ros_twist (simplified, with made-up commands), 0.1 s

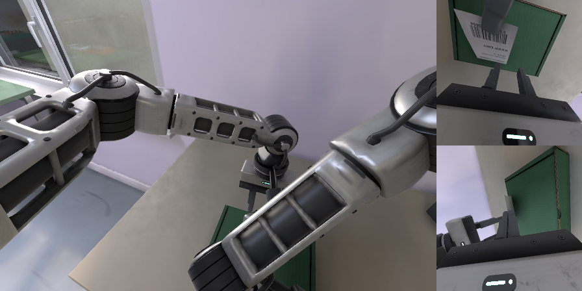R 357 -36 161, 67 -38 -64, -67 6 -74, 0. L 434 -5 139, -10 1 -99, 10 100 0, 36. Base. Camera 124 21 569, 76 20 -62, 25 -97 0

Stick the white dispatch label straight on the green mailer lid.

right_twist: {linear: {x: -0.045, y: 0.009, z: -0.068}, angular: {x: 0.00, y: 0.00, z: 0.00}}
right_gripper: {position: 0.000}
left_twist: {linear: {x: -0.041, y: -0.082, z: -0.103}, angular: {x: -0.02, y: -0.17, z: 0.00}}
left_gripper: {position: 0.036}
cmd_vel: {linear: {x: 0.000, y: 0.000}, angular: {z: 0.00}}
